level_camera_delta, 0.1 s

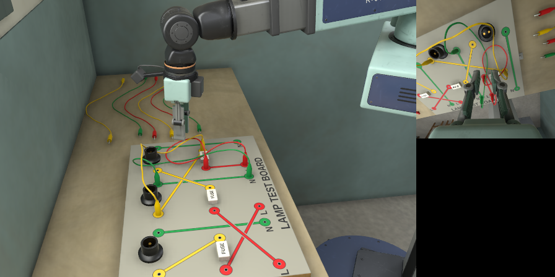R -68 435 728, -4 100 -1, 18 2 98, 23. Base. Camera 528, -1 53 85, 100 2 0

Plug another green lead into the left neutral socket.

R511503581487546465500 B500500500
